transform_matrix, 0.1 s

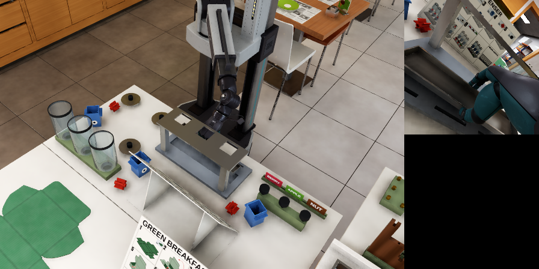R 554 390 835, 12 -4 -99, 99 -4 12, 52, tips 15 12 122, 24 80 123, 6 80 123, -8 29 64, -17 31 56. Base. Camera 1446 1004 2067, -55 -40 -73, -63 77 6
matrix: 0.044 0.992 0.122 0.554 0.998 -0.039 -0.044 0.390 -0.039 0.123 -0.992 0.835; gripper: 0.052; thumb: 0.015 0.012 0.122; index: 0.024 0.080 0.123; middle: 0.006 0.080 0.123; ring: -0.008 0.029 0.064; little: -0.017 0.031 0.056
base: 0.000 0.000 0.000

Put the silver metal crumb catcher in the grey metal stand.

matrix: -0.008 0.991 0.135 0.585 1.000 0.011 -0.022 0.396 -0.023 0.134 -0.991 0.831; gripper: 0.038; thumb: 0.016 0.037 0.117; index: 0.023 0.066 0.122; middle: 0.005 0.065 0.120; ring: -0.008 0.029 0.063; little: -0.017 0.032 0.057
